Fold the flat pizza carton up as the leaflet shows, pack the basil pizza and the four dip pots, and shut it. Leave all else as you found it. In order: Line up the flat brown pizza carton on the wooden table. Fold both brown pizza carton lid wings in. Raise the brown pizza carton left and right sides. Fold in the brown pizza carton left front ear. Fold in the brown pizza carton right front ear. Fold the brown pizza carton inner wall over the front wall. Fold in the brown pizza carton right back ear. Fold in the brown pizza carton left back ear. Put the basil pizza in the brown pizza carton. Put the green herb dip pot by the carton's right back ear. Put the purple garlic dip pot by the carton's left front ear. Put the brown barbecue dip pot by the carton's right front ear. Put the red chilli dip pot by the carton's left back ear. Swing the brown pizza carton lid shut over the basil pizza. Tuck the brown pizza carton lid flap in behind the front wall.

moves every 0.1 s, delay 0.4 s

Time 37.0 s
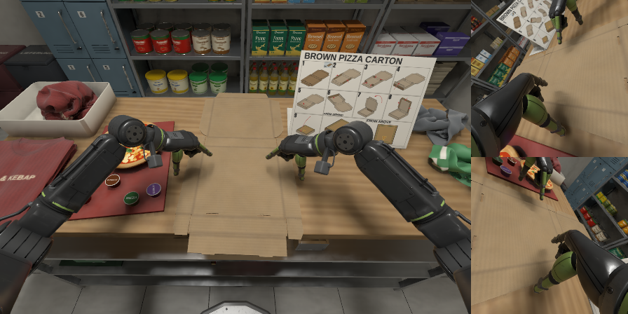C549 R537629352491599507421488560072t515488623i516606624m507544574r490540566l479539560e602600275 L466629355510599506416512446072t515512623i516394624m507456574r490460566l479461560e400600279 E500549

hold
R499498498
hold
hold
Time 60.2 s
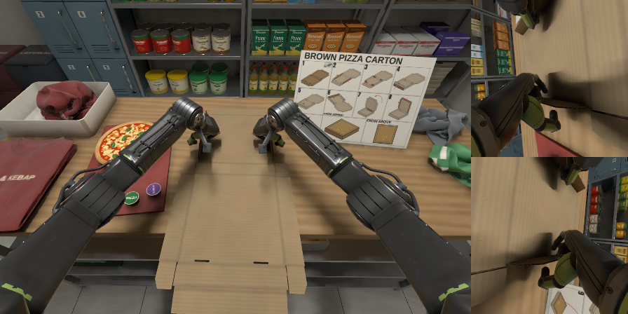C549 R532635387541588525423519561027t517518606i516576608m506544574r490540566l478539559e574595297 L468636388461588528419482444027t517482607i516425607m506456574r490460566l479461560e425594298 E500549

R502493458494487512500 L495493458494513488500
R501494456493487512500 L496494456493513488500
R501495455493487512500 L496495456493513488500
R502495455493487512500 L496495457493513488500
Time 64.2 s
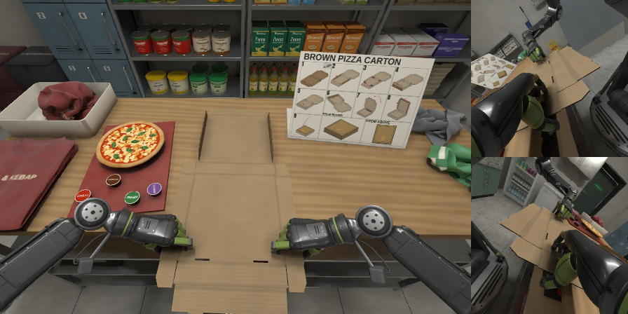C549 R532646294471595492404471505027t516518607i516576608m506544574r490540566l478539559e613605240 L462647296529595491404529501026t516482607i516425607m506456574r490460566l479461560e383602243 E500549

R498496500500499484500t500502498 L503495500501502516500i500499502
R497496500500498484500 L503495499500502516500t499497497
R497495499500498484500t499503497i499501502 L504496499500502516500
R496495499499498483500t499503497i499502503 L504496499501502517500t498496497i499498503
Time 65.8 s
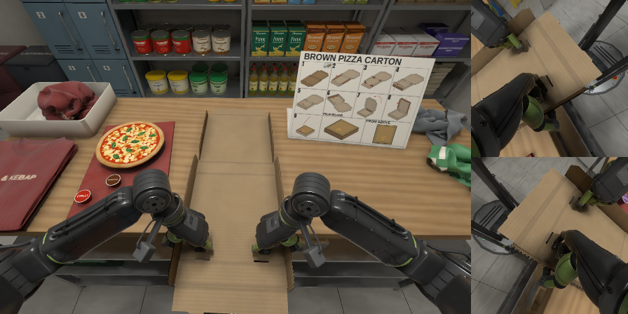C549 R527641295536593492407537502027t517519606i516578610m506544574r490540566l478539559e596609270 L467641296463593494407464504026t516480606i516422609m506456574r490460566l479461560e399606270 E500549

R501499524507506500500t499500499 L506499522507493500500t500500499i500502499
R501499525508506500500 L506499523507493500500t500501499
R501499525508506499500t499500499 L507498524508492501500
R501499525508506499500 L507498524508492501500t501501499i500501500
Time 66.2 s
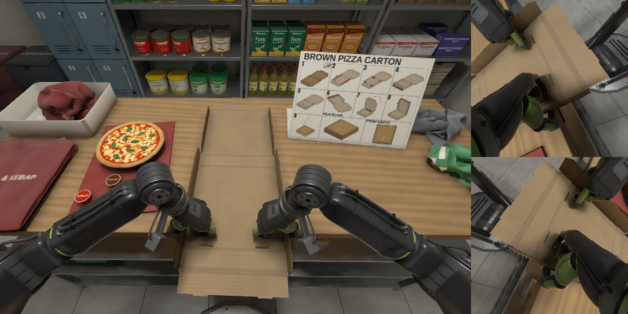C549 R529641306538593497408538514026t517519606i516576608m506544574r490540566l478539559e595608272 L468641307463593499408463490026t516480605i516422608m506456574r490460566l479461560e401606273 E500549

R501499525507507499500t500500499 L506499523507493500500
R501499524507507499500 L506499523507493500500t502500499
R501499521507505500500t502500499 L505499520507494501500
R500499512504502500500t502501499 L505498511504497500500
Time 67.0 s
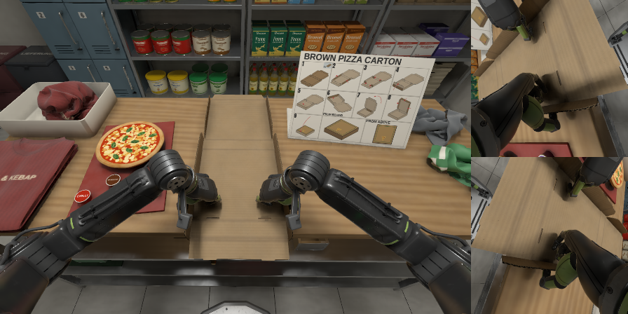C549 R532640327540591508414534538027t517518606i516576608m506544574r490540566l478539559e594607275 L471641327460591509413466464027t518482606i516425608m506456574r490460566l479461560e407607278 E500549

L503499498
R497500498500500500500t501502498 L503499498500499501500t501499498
R497502499501505495500 L503501499502495505500
R498503500503509491500 L503503500503491509500
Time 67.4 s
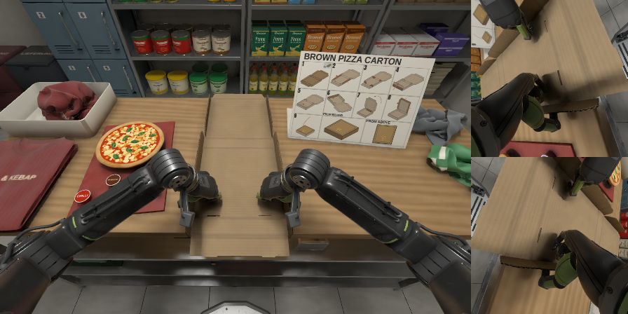C549 R532640328541591509414535538027t518518606i516576608m506544574r490540566l478539559e594607276 L471641327460591510413466463027t518482606i516425608m506456574r490460566l479461560e407607278 E500549

R497503500503511490500 L504503500503489510500
R496504500503510490500t501501499 L506502500503489509500
R491504500502507494500 L510503499502493506500t501499499
R488505499501503498500 L514503499501497502500
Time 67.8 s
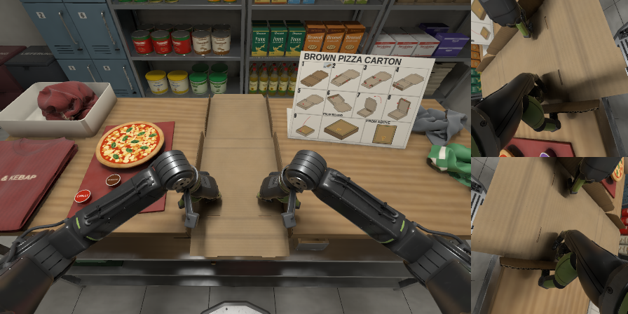C549 R533641328547588508420539545026t518518606i516576608m506544574r490540566l478539559e591607277 L470641328453588509419461456026t519482606i516425608m506456574r490460566l479461560e410607280 E500549

R485505499502499503500i499504501 L517504498502501497500
R484506498503496507500t502501499 L517505498503504492500i500496501
R484507497505495511500i499505501 L515506497505505489500i499496501
R485507497505494513500t502503498i499505502 L513505498506505487500t503497498
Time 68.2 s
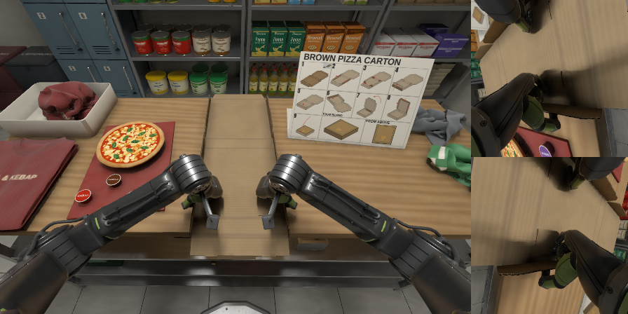C549 R531641329555584506428543555025t518518606i517572607m506544574r490540566l478539559e586609280 L472641329446584507427457446025t518482606i517428607m506456574r490460566l479461560e416609283 E500549

R490506497503496509500 L510504498504504491500t503496497i499496501
Rt504505497 Li500499500
Rt505506497i500500499 Lt505494496i500501500
Rt506506496
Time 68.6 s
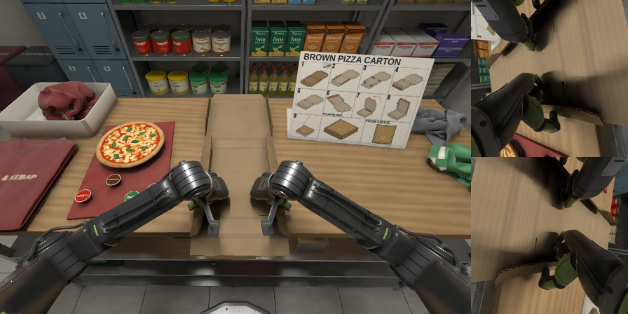C549 R526642330542589516420529553029t516515607i516576608m506544574r490540566l478539559e589610276 L477642329458589516419472448029t516485608i516424608m506456574r490460566l479461560e413611279 E500549

Rt506507496i500499499 L506505499499500499500t505493495
R498504500497502496500i500498500 L502504500497498504500t505493495
R504503500494504490500 L497502500494496510500
R509502500494504489500t505506496 L492501500494495511500
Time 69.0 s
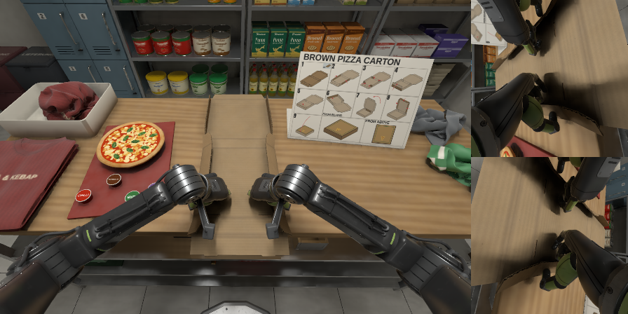C549 R526642330540590517419526552030t515516607i516577608m506544574r490540566l478539559e590610275 L478642329461590518418475449029t516484607i516424608m506456574r490460566l479461560e412611278 E500549

R514501499495504492500 L487501499495496508500t504497497
R518500498497501497500t503502497i500500501 L483499499498499502500t503499498
R520499498499498504500t501500498 L480498499499502496500t501501499m500501504
R516491498499495509500t500498500m500499505 L483490499499505491500t498502500
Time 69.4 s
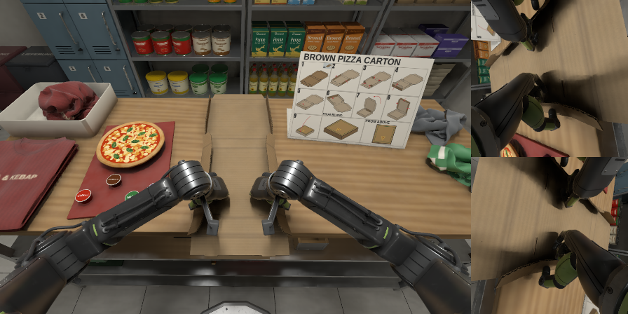C549 R528641329549586511424537553024t519521605i516575607m506544573r490540566l478539559e587609279 L475642328451586511423463447023t519478605i516424608m506456573r490460566l479461560e415609281 E500549

R507475501498492513500t499497501m500500502 L491476500497508487500t496504502
R502465502497490515500t498497501m500500501 L497465501497510485500t496504502
R501464502496490515500t498497501m500501500 L499464502497510485500t496504502m500500499
R500475501497493510500t498497501m500500499 L500475501497507490500
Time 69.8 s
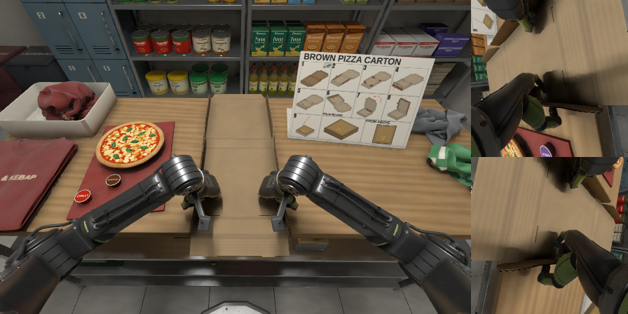C549 R535639329546588510421535551021t521523604i516575608m506543574r490540566l478539559e594607276 L469639328455589511421466450021t521477604i516424608m506457575r490460566l479461560e408607278 E500549

R500489500t498497501 L500489500
R500498499500500501500t497498501
hold
hold
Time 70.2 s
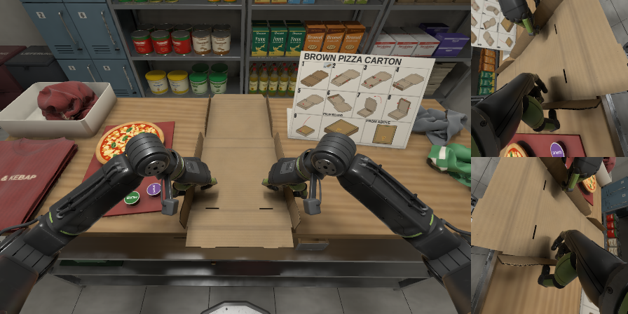C549 R534626330526596511410520538025t519520605i516575608m506544575r490540566l478539559e599602276 L469626329474596512410480462026t516482606i516424608m506457574r490460566l479461560e402603278 E500549

hold
R487501510498495503500 L498500491499505494500
R473502522496491506500 L496499482498510488500
R467502528495489507500t500501500 L494499479497511485500
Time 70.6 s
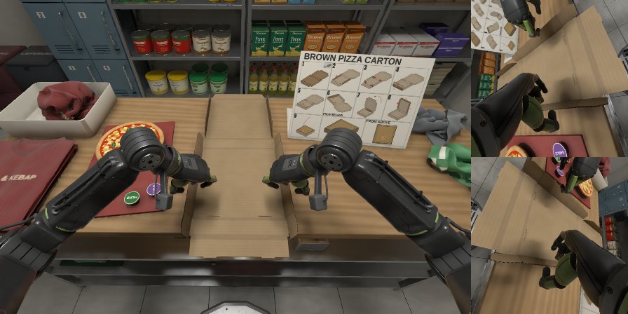C549 R534626330525596511410519538026t516518606i516575608m506543574r490540566l478539559e600602275 L469626329475596511409480463026t516482606i516424608m506457574r490460566l479461560e402603278 E500549

R467502528496489507500 L494499479497511485500
R468502527496490508500 L495499479497512486500
R468502527496490508500 L496499479497512486500
R469502527496489508500 L496499479496512486500
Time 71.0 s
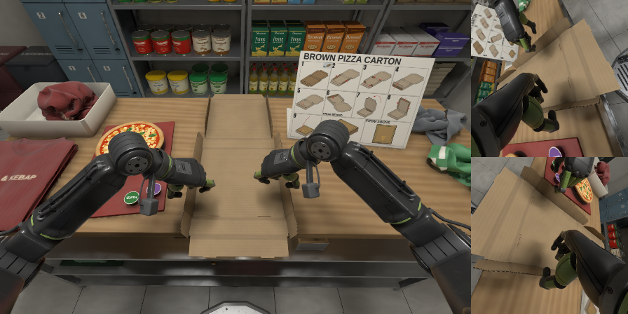C549 R525627338518598508405515527026t516518606i516575608m506543574r490540566l478539559e591602283 L469626324490599510404493474026t516482606i516424608m506457574r490460566l479461560e396603271 E500549

R470503526496489507500 L496500480496511486500
R474507522497491506500 L496505484497509488500
R481514516498494505500 L498511488498507491500
R491523508499497503500 L500518492499504495500
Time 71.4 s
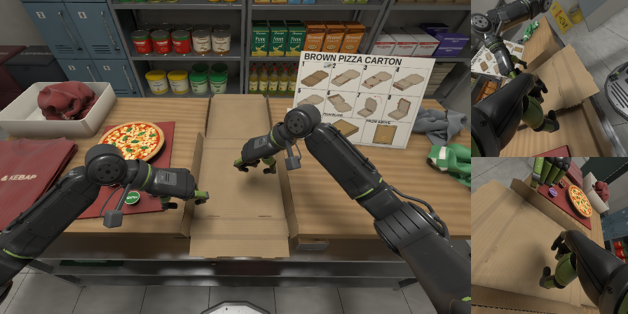C549 R511628349506600503401505511025t516519606i516575608m506543574r490540566l478539559e578600293 L468626315512599505401512491026t516482606i516424608m506457574r490460566l479461560e389602261 E500549

R499529502 L501524496
R502532499 L501527498
R501529499 L503525499
R501518499 L513514498
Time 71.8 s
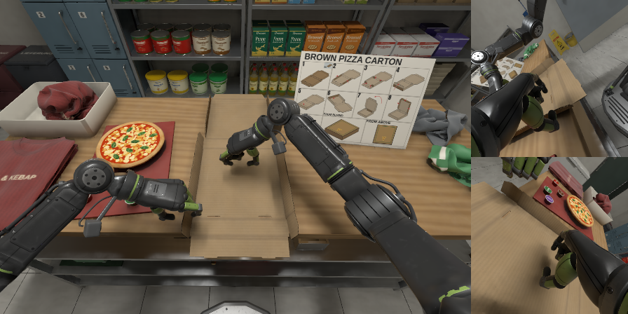C549 R502634357499600499400499501025t516519606i516575608m506543574r490540566l478539559e567598298 L467630309526597500403526501026t516482606i516424608m506457574r490460566l479461560e388604254 E500549

R501507499i500501500 L524501496
L530494497
Rt500499501 L530493499t501500500
L529493503t501499500
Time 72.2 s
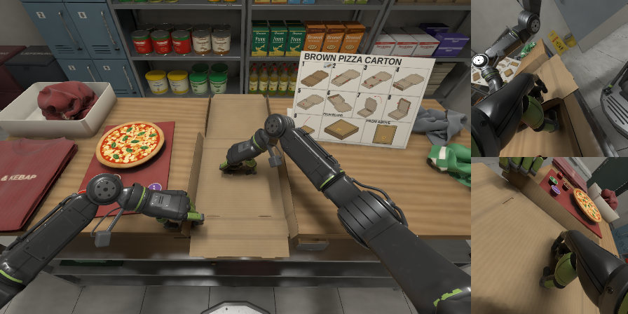C549 R502645357498600500400498501025t516519606i517574607m506543574r490540566l478539559e565601296 L469640309526596500404526501026t516482606i516424608m506457574r490460566l479461560e390607252 E500549

Ri499501501 L527493508
L522493516
L516493522
Rt499498501i499502502 L507495525
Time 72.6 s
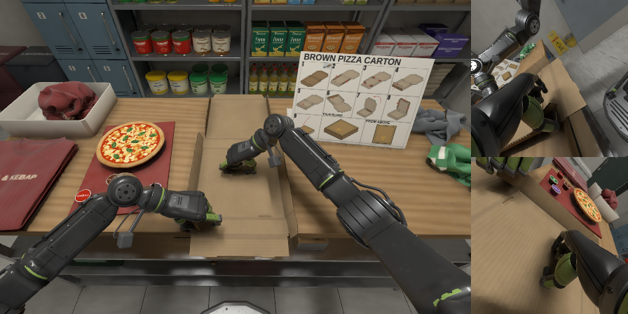C549 R502645358499600500400499501025t516519606i517575607m506543574r490540566l478539559e564600297 L481638309526597500403526501027t517482606i516424608m506457574r490460566l479461560e397611258 E500549

L499497527
L490500526
R502507498 L486500521t499500500
L493492509500500500500
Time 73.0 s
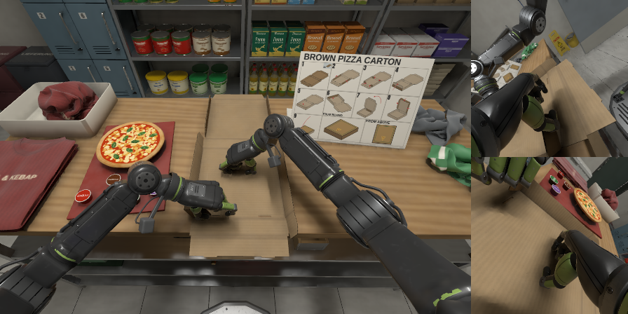C549 R502645358499600500400499501025t516519606i516575607m506543574r490540566l478539559e564600297 L488636317526597500403526501026t517482606i516424608m506457574r490460566l479461560e404612267 E500549

Rt499498501i499503502 L504481498
L510475493t499500500
L510476492
Ri499504502 L507485495
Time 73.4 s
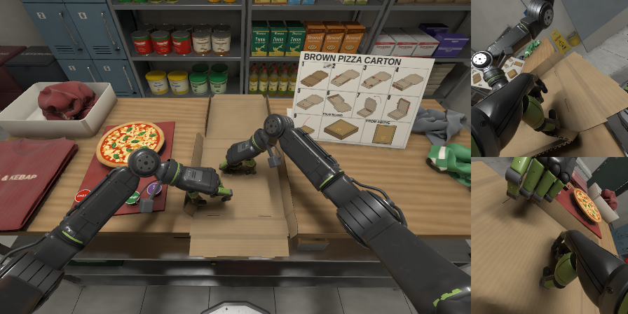C549 R502645357499600500400499501025t516519606i516574607m506543574r490540566l478539559e564600297 L484635326526597500403526500025t517481606i516424608m506457574r490460566l479461560e405610271 E500549

L503495497
Lt500501500
hold
L500499500
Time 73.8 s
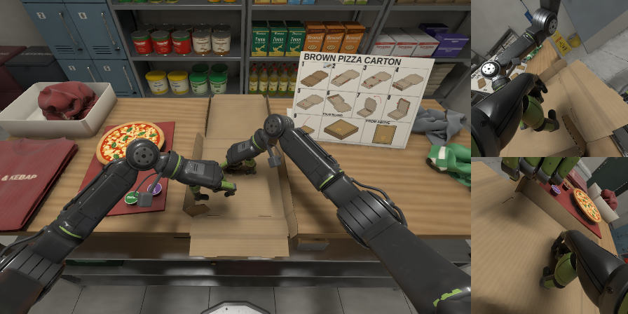C549 R502645357498600500400498501025t516519606i516574607m506543574r490540566l478539559e564601297 L488626323526597500403526501025t516481606i516424608m506457574r490460566l479461560e405609274 E500549

Ri499505502
hold
R506492498t499497502
R513472498i499505502
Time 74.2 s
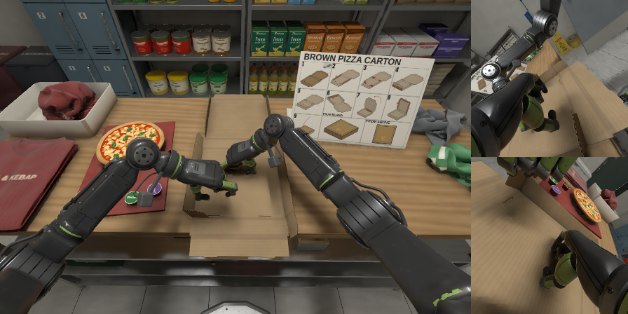C549 R502645357498600500400498501025t516519606i516574607m506543574r490540566l478539559e564601297 L488626323526597500403526501026t516482606i516424608m506457574r490460566l479461560e405609274 E500549

R517457495500500501500t500499500i500501500 L502499502
R520458487500500502500t501502499i501497499 L504499506500500502500
R523472474500500504500i501496498 L509500514500500504500
R527486462500500506500 L513501524500500505500
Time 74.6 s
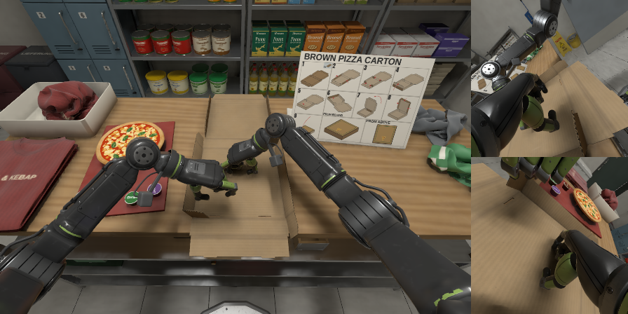C549 R504640357499600500400499501030t516517608i516579609m506543574r490540566l478539559e567600296 L488626323526597500403526501026t516482606i516424608m506457574r490460566l479461560e405609273 E500549

R529494456499500507500 L515502530500500507500
R529497454499500507500 L515502532500500507500
R528497453499500507500 L515502531501500507500
R527497449499498507500 L513502534501499507500i499501499
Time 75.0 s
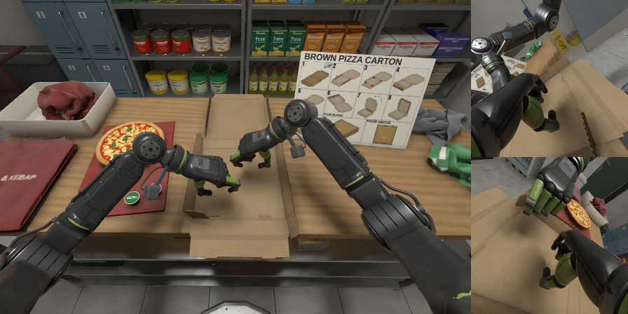C549 R513628347493600501400493501026t516518607i516576607m506543574r490540566l478539559e580602290 L491627329522598500402522500026t516482606i516424608m506457574r490460566l479461560e410607280 E500549

R524496447501497507500 L514502535499498507500i497501499
R528497453500499507500 L514503531500499507500
R524502460500499506500 L512507526501499506500
R518508469500499504500 L509512520501499505500
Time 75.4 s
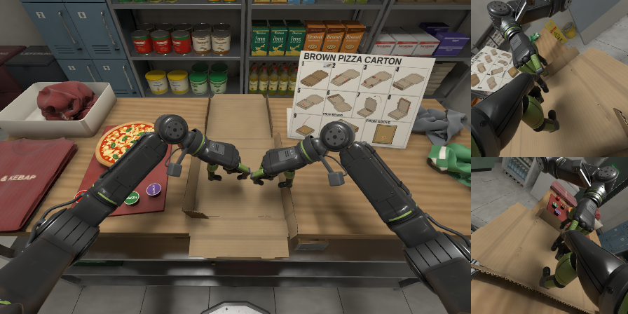C549 R525626328483599500401483502026t516518607i517575607m506543574r490540566l478539559e596607272 L496628343512599500401512502026t516482606i517424608m506457574r490460566l479461560e421602291 E500549

R510516481499500503500 L504520512
R503523492499500501500 L501527504
R499526498 L499532500500500500500
R498526499 L499532499
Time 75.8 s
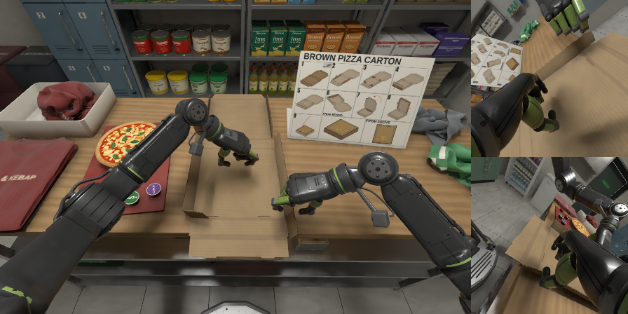C549 R534627311475597501403475501026t516518607i516575607m506543574r490540566l478539559e608606253 L501631355502600500400502501026t516482606i516425607m506457574r490460566l479461560e432596299 E500549

R491517498 L499522499
R479504497 L499508499
R472496497 Li500499500
R470494498
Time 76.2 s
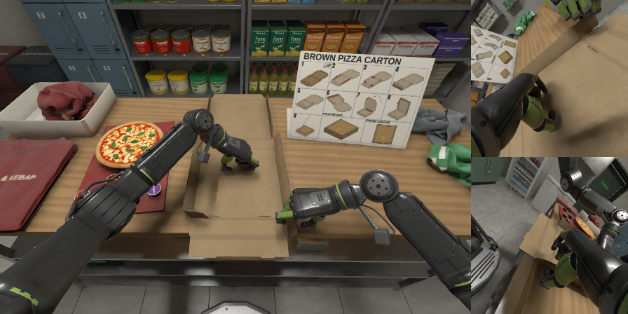C549 R536638309474597500403474501026t516518607i516575607m506543574r490540566l478539559e608608248 L502644356502600499400502501026t516482606i516425607m506457574r490460566l479461560e436598298 E500549

R470493502t500500499 Lt501500501
R472492507 L499505498
R476492514t500501499
R481493520 L499505498t500501501
